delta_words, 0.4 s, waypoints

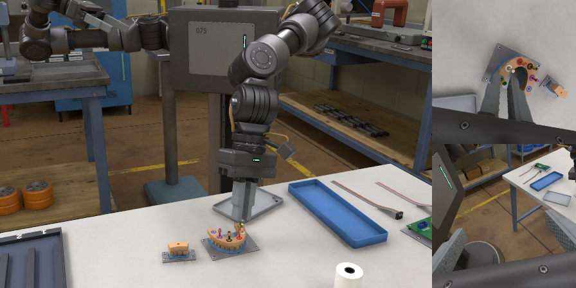R -271 140 1213, 89 42 -18, -15 -10 -98, 110. L 50 427 718, -11 94 -33, -81 -27 -51, 12. Camera 480, 0 37 93, 100 0 0

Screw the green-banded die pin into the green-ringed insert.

R right 0 L down 1 tipaway 6 ccw 52 tipleft 18
